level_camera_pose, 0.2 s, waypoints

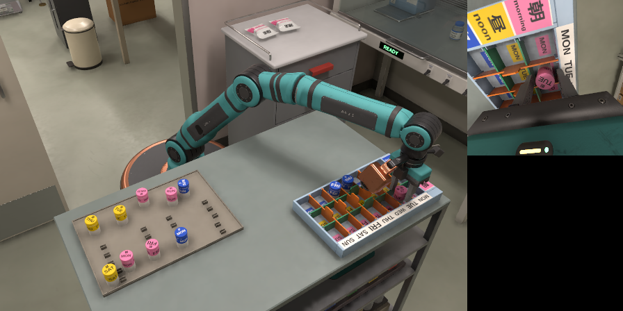R 480 934 908, 0 100 0, 53 0 -85, 46. Base. Camera 1869, -1 65 76, 100 2 0
R620733477500600500553500415046 B500500500

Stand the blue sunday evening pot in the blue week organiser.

R620732477500600500553500415046
